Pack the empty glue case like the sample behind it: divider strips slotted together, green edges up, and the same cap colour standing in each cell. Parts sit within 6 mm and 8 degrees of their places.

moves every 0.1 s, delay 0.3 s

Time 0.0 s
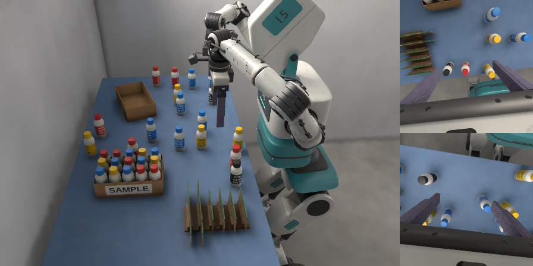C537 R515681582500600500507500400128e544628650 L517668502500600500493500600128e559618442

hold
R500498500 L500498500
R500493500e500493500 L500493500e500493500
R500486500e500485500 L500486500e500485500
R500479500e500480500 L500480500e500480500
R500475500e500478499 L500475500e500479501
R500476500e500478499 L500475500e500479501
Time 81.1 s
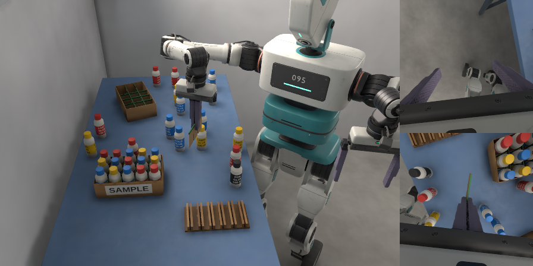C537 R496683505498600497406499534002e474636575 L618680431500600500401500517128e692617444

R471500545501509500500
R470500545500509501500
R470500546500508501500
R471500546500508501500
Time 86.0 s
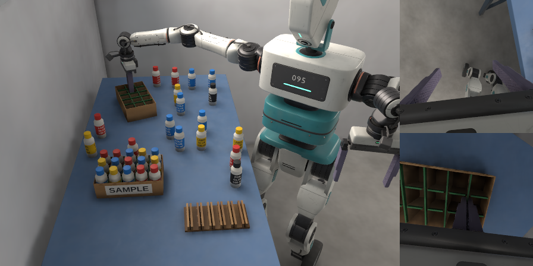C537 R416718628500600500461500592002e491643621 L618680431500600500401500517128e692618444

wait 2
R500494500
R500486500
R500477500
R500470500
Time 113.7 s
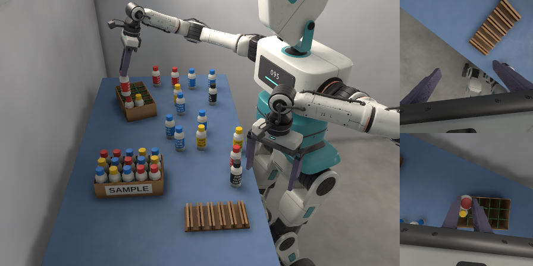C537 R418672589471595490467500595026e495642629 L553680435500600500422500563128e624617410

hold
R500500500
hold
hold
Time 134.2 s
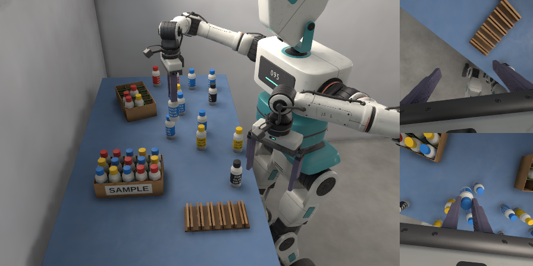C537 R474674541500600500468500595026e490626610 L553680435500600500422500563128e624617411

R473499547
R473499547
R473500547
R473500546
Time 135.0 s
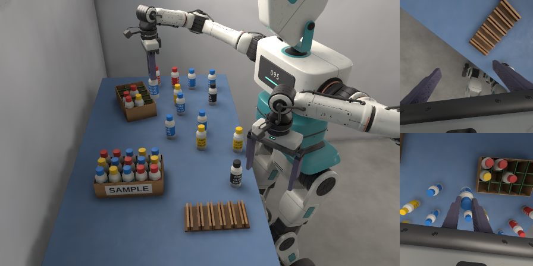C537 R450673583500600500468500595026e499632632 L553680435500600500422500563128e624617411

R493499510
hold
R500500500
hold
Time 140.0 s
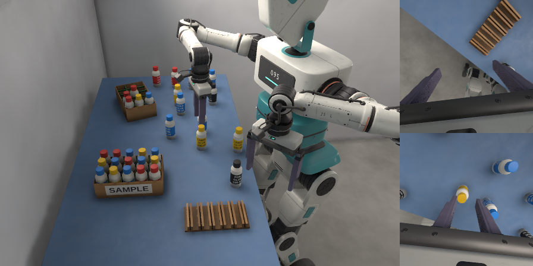C537 R502696534500600501468499595046e489632608 L553680435500600500422500563128e624617411

hold
R499506500
R499512499
R499517499
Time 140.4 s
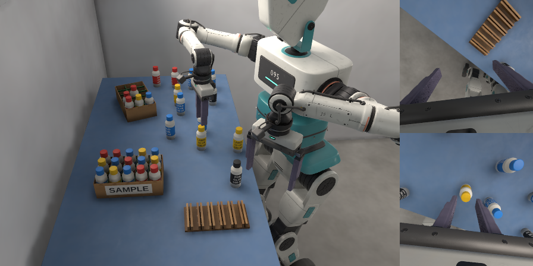C537 R503696532500600500468500595046e488632605 L553680435500600500422500563128e624617411

R500520500
R500518500
R500514500
R500508500
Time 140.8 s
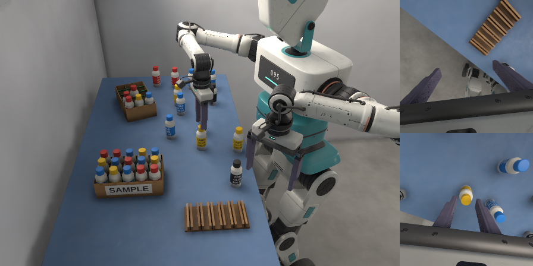C537 R503701532500600500468500595046e488635605 L553680435500600500422500563128e624617411

hold
hold
R500499500500500500460
R500499500500500500460
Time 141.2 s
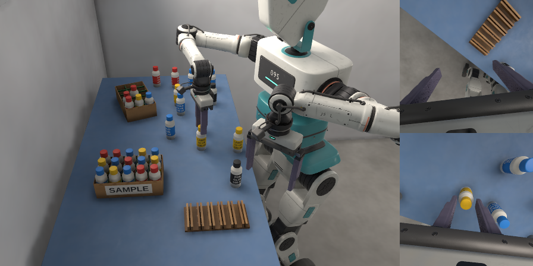C537 R503707532500600500468500595046e487638605 L553680435500600500422500563128e624617411

R500500500499500500460
hold
hold
R500500500501500500474
hold
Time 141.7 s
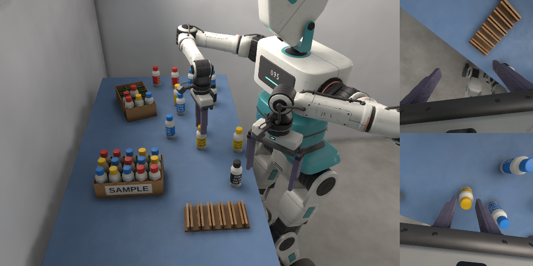C537 R503706532500600500468500595036e487638606 L553680435500600500422500563128e624617411

hold
hold
hold
hold
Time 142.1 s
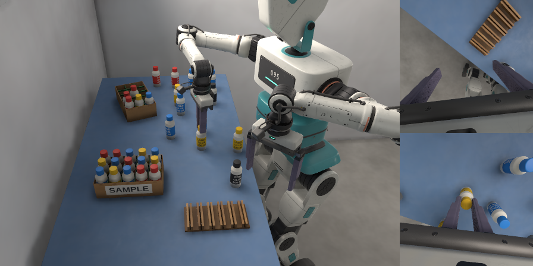C537 R503706532500600500468500595026e487638605 L553680435500600500422500563128e624617411

hold
R500490500
R498479501
R495466505
R491457511e506480513
R484456519e508482520
R478460525e510486526
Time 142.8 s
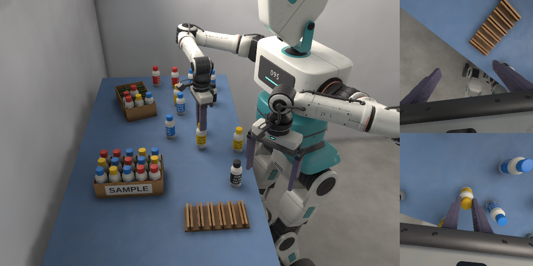C537 R503702532500600500468500595026e488636606 L553680435500600500422500563128e624617411

R473467531
R469474535
R467481538
R466486540
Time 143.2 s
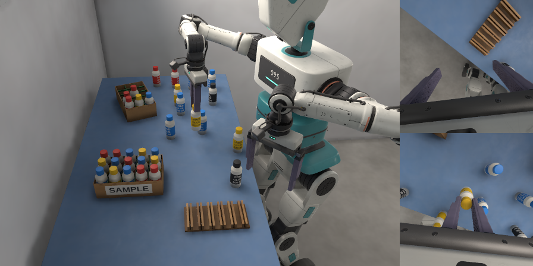C537 R496684540500600500468500595026e491629614 L553680435500600500422500563128e624617411

R465491541
R464495541
R464498541
R464499541
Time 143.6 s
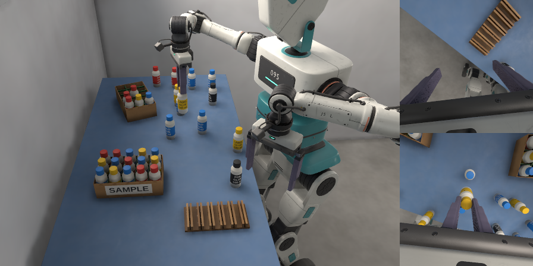C537 R482674556500600500468500595026e496630627 L553680435500600500422500563128e624617411

R464500541
R464500541e507502510
R464500541e505501507
R464500541e502500503
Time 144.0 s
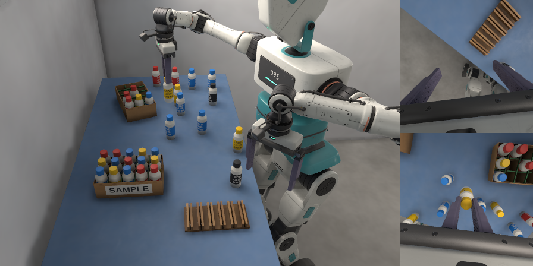C537 R466673575501600500468500595026e501633635 L553680435500600500422500563128e624617411

R465501539e501498500
R467500536
R474499528
R482500519
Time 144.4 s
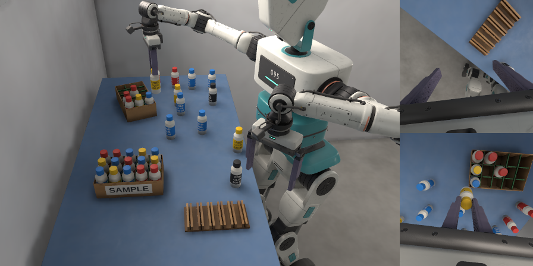C537 R450673593501600500468501595026e503634638 L553680435500600500422500563128e624617411

R490500509
R497500502
hold
hold
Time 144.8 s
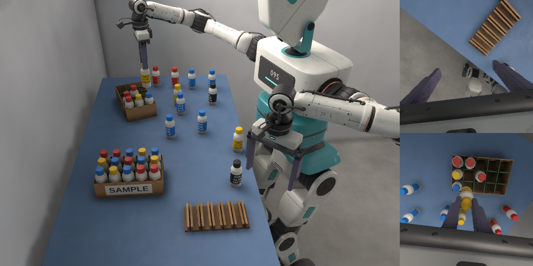C537 R439673606500600500468500595026e502633637 L553680435500600500422500563128e624617411

R500507499
R500516499
R499525500
R500528500
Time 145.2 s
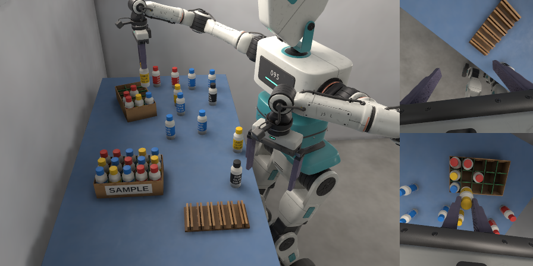C537 R438673607500600500468500595026e502633637 L553680435500600500422500563128e624617411

R500525500
R500519500
R500514500
R500513500
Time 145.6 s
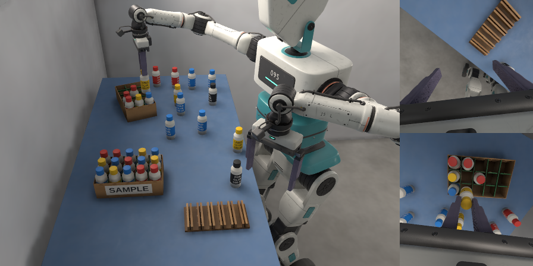C537 R438683606500600500468500595026e503636639 L553680435500600500422500563128e624617411

R500518500
R501524500
R500527500
R500526500
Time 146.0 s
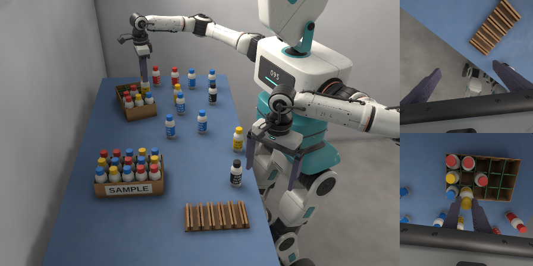C537 R438691606500600500468500595026e503639640 L553680435500600500422500563128e624617411

R500519500
R500512500500499500510
R500505500500499500507
hold
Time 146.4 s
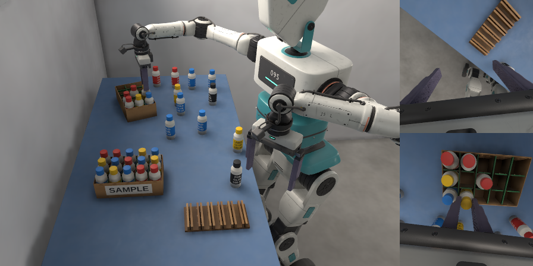C537 R438702606500600500468500595026e504642641 L553680435500600500422500563128e624617411

hold
R500500500
hold
hold
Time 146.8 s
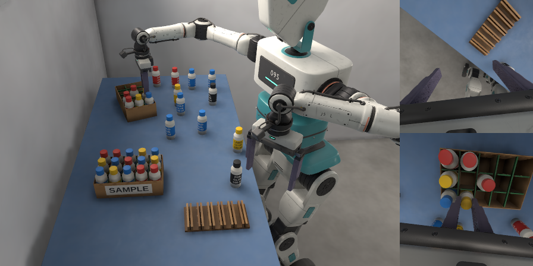C537 R438705607500600500467500594035e504643641 L553680435500600500422500563128e624617411

hold
R500491500
R501481498
R504470492
R509465485500500500513
R516474472e499490497
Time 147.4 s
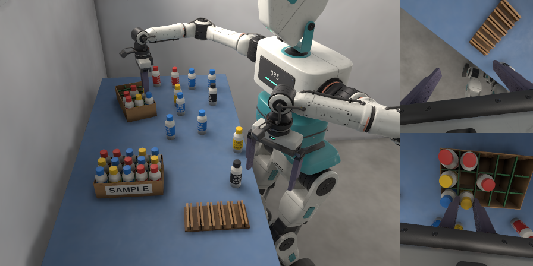C537 R438704607500600500467500594033e504643641 L553680435500600500422500563128e624617411

R522487461
R525496456
R526500454
R526501454
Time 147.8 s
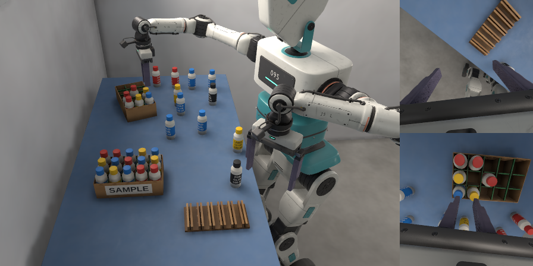C537 R442691599499600500467500594041e504639640 L553680435500600500422500563128e624617411

R526501454
R526503455
R526504455e489496482
R524506457e488494478
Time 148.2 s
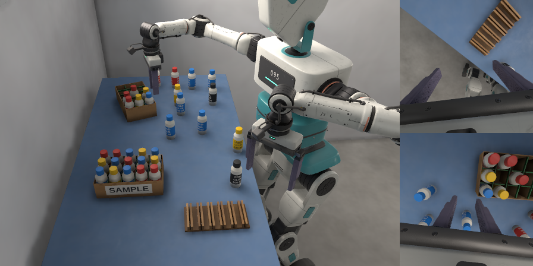C537 R453690579499600501467499594046e500638636 L553680435500600500422500563128e624617411

R522507461
R517509471
R510510482
R504506492
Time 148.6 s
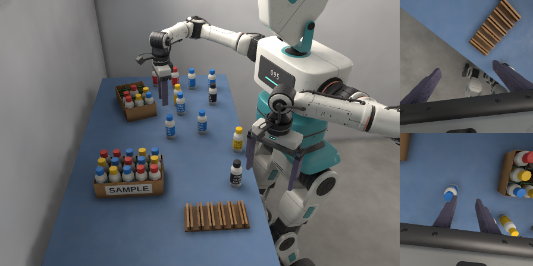C537 R465692560500600501467499594046e495636627 L553680435500600500422500563128e624617411

hold
hold
hold
R500506500
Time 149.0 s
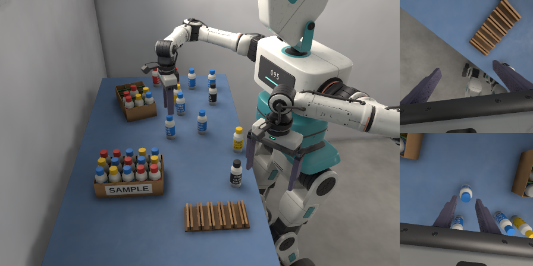C537 R470696551500600501467499594046e492637622 L553680435500600500422500563128e624617411

R500512500
R500518500
R500520500
R500518500
R500514500
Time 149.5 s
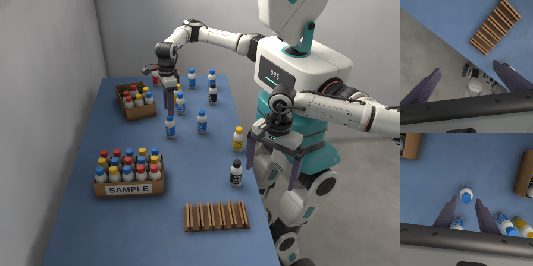C537 R470698551500600500467500594046e492638622 L553680435500600500422500563128e624617411

R500508500
hold
hold
R500499500500500500460
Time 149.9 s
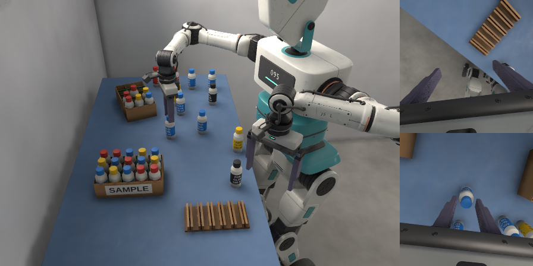C537 R470706551500600500467500594046e492641622 L553680435500600500422500563128e624617411

R500499500500500500460
R500500500500500500460
hold
R500500500500500500466
hold
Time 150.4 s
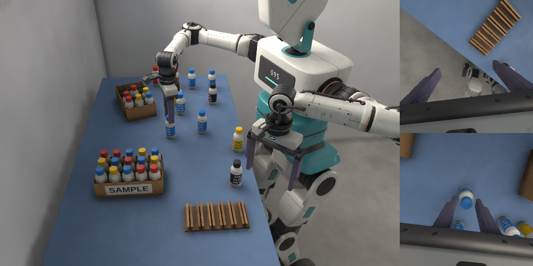C537 R470706551500600500467500594044e492641622 L553680435500600500422500563128e624617411

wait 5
R499492501
R499482501
R496469504
R493460508500499500500
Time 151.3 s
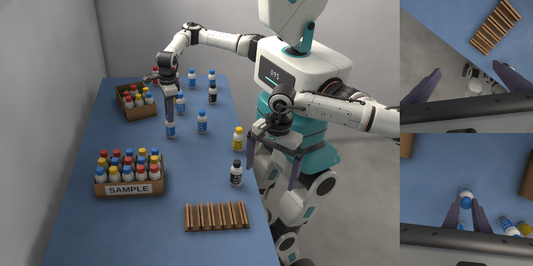C537 R470706551500600500467500594026e492641622 L553680435500600500422500563128e624617411

R488458515500498500500
R482460522500497500500
R477466528500496500500
R474473532500495500500
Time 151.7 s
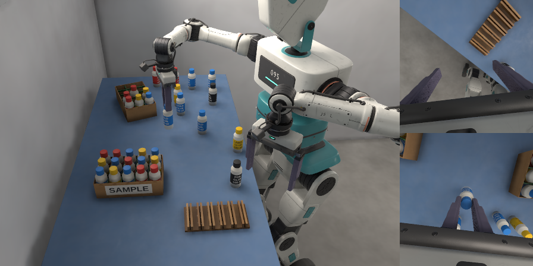C537 R467692553500600500466500594026e493637623 L553680435500600500422500563128e624617411

R471479535500495500500e507492510
R469484537501495501500
R469489538501494501500
R469493538500494501500
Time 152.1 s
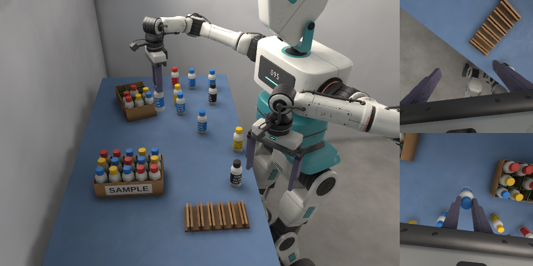C537 R457678566501600499460501592026e495633626 L553680435500600500422500563128e624617411

R468496538500495501500
R467498539501495501500
R469499537501494500500
R472500534501495501500
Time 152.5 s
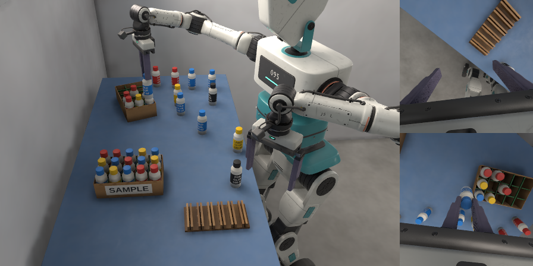C537 R443673583500600499452501588026e497632629 L553680435500600500422500563128e624617411

R478500526501496501500
R485500517501497501500
R492500508
hold
